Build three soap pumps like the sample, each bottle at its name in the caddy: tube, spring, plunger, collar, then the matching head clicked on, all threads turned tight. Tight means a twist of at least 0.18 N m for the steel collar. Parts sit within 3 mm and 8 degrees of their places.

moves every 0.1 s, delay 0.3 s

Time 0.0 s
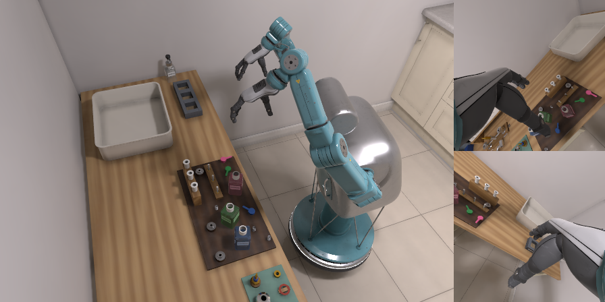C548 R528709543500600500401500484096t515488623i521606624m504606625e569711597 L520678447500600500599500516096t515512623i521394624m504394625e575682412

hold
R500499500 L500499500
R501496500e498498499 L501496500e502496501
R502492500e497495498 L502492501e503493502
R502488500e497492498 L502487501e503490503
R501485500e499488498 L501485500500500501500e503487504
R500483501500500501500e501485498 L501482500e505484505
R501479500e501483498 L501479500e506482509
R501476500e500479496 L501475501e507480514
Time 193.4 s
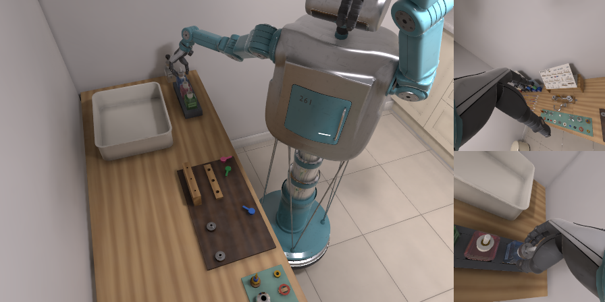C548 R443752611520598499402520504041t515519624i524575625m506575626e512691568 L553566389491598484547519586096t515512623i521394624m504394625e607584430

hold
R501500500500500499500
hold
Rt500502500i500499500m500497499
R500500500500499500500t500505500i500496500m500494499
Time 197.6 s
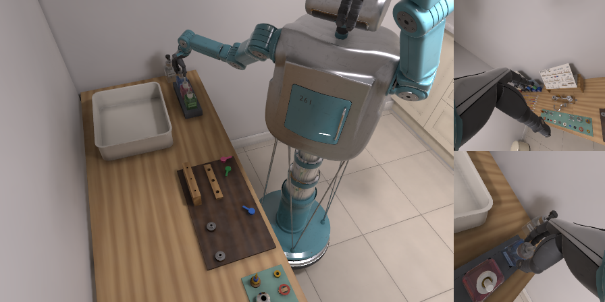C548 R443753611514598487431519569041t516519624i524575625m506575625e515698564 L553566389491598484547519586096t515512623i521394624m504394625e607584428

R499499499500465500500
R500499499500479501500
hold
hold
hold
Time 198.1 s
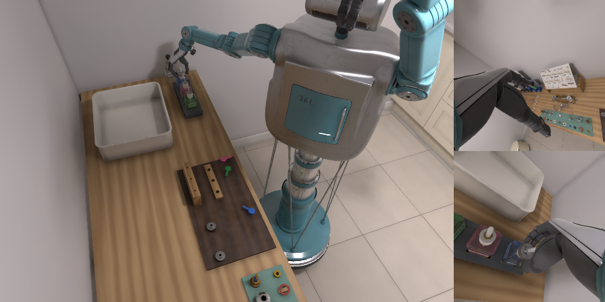C548 R443753611519598502402519492041t515519624i524575625m506575625e509688569 L553566389491598484547519586096t515512623i521394624m504394625e607584428

hold
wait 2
R500500500500499500500t500505500i500496500m500495500
R499499501i500495500
R499499501500500499500t500505500i500495500m500495500
R500500501500503499500t500504500i500495500m500495500
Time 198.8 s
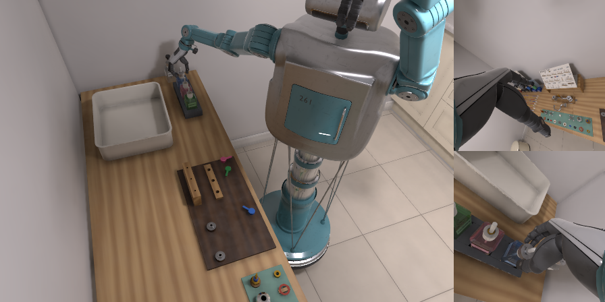C548 R443753611518598503403518485041t515519624i524575625m506575625e507687569 L553566389491598484547519586096t515512623i521394624m504394625e607584428

R501500500500512500500t500502500i500499500m500498500
R501500501500524500500t501511497i499495499m500495498
R501501501500538500500t502521494i499491498m500491496
R500501501500549500500t503525492i499489497m500488495e519521492
R501501501500554500500t502523493
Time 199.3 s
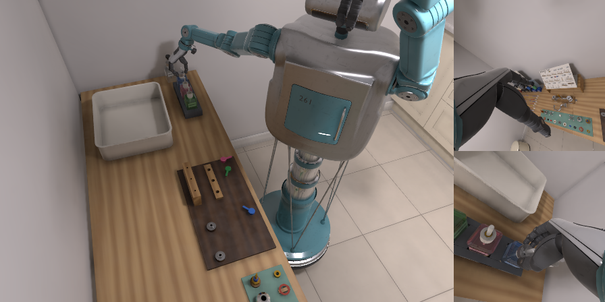C548 R442752612519598501402519496030t515524625i524569625m506569626e508687569 L553566389491598484547519586096t515512623i521394624m504394625e607584428

R501501502500557500500t502524493i498488497m499486496
R502501502500557500500t502523493i498489497
R502501501500557500500t502521493i498490497m499487496
R502501501500557500500t502519495i498491498m500489497
R502501500500558500500t502516496i499493498m500491497
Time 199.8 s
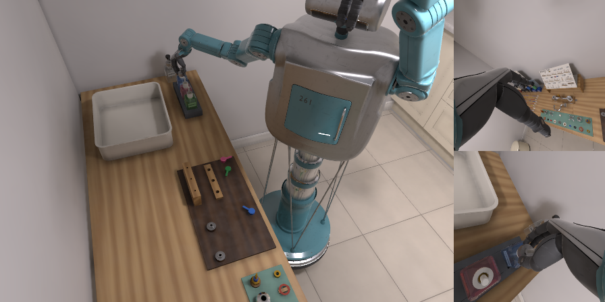C548 R443752612511598484445519582026t515527624i524567625m506569625e514698564 L553566389491598484547519586096t515512623i521394624m504394625e607584429

R502501499500558499500t501514496
R502501499500556499500t501512497i499494499m500492497
R502501499500546499500t501511497i499495499
R502501498500534499500
R501501499500520500500
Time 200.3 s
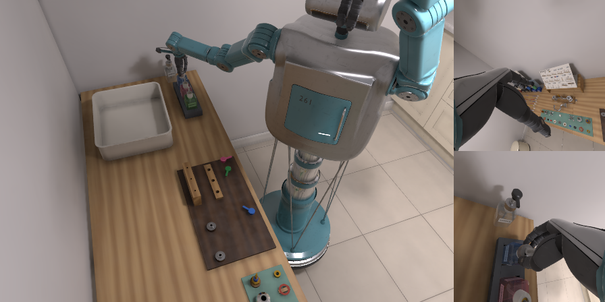C548 R443752612493598482534519592027t515526624i524567625m506569626e501697558 L553566389491598484547519586096t515512623i521394624m504394625e607584429

Rt501514497i499494499
Rt501516496i499493498m500492497
Rm500491497
Rt501513497i499495499m500493498
Rt500505499i500498500m500497499
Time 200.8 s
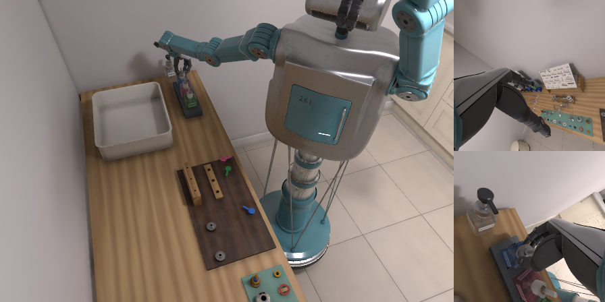C548 R443752612486598487570519569027t516526624i524567625m506568625e489689556 L553566389491598484547519586096t515512623i521394624m504394625e607584429

R500501499500497499500t500499500i500501500m500501500
R500501499501488499500t500499500i500501500m500501500
R500501500502476499500t500498500i500502500m500502500
R499501500503461498500t500498500i500503500m500503500
R498500500505448498500t499495500i500506500m500505500
R499499499506442499500t499495500
R499499498506441500500t499497500
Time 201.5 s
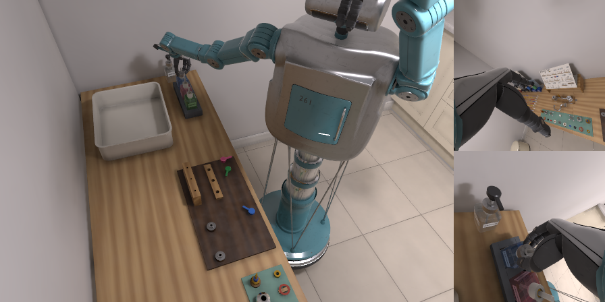C548 R443753612490599486556517581031t516523624i524569625m506570625e494693556 L553566389491598484547519586096t515512623i521394624m504394625e607584429

R499500498506441502500
R500500499506442504500e545494519
R500499500504452504500
R500498500502464504500
R499499500501480503500
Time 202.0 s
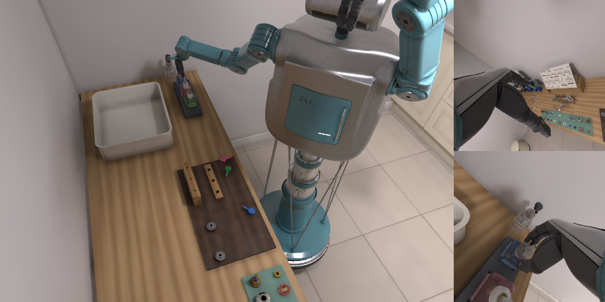C548 R443753611504600495460507591041t515519624i524575625m506575625e517702560 L553566389491598484547519586096t515512623i521394624m504394625e607584429

hold
R500500501500499500500
hold
hold
R500500500
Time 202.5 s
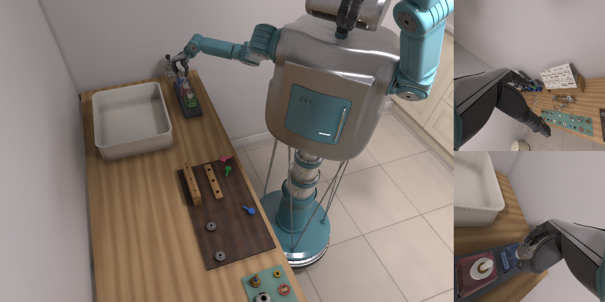C548 R443753611500600501418500557041t515519624i524575625m506575625e528698566 L553566389491598484547519586096t515512623i521394624m504394625e607584428

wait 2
R500500499t500506500i500495500m500495500
R499499499500499500500
Ri500495500m500495500
R500500500500500500500t500504500i500495500m500494500
R500500500500501500500t500504500i500495500m500494500
Rt500499500i500499500m500499500
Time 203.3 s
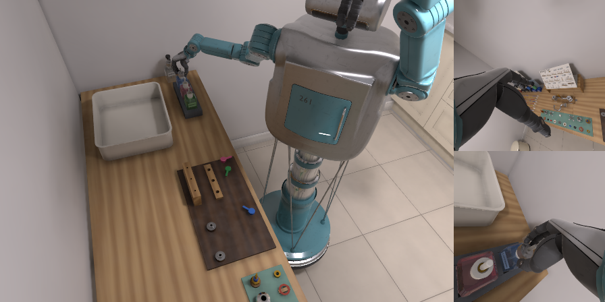C548 R443752611500600501417500556034t515522624i524572625m506572626e528698566 L553566389491598484547519586096t515512623i521394624m504394625e607584428

Rt501514496i499494498m500494497
R501501500500501500500t503529490i498487496m499487494
R501500500500508500500t504539484i497481494m499482492
R500500500500516500500m499482492
R499500500500520500500i497480493m499481491
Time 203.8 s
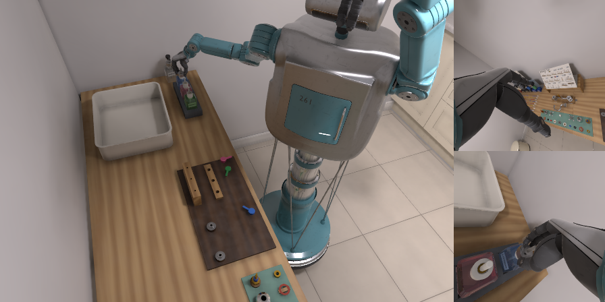C548 R442752611500600501417500556029t515524624i524568625m507568626e527698566 L553566389491598484547519586096t515512623i521394624m504394625e607584428

R500500500500520500500t505537484m499481492
R500500500500520500500
R500500500500520500500
R500499500500520500500
R500499500500518500500
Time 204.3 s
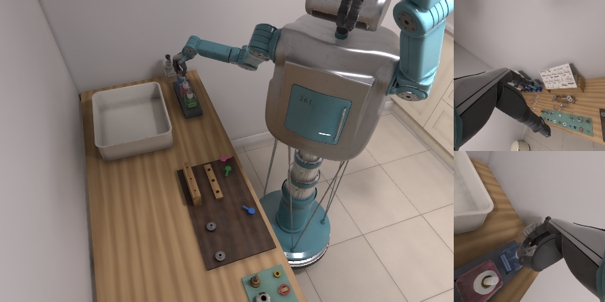C548 R443752611500600501438500578025t515527624i524567625m505567625e524702562 L553566389491598484547519586096t515512623i521394624m504394625e607584428

R500500500500513500500
R500500500500508499500
R500500500500504499500
hold
hold
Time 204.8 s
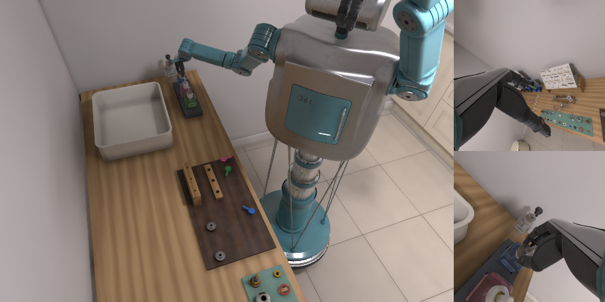C548 R443752611500600500463500593025t515527624i524567625m505567625e519704559 L553566389491598484547519586096t515512623i521394624m504394625e607584428

R500500499500502500500
R500500500500504500500
R500500500500505500500
R500500500500506500500
R500500500500506500500
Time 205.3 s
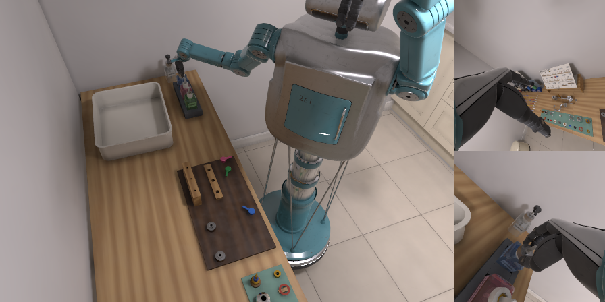C548 R443752611501600500468500595025t515527624i524567625m505567625e518704558 L553566389491598484547519586096t515512623i521394624m504394625e607584428

R500500500500505500500
R500500500500503500500
hold
hold
R500500499500503500500
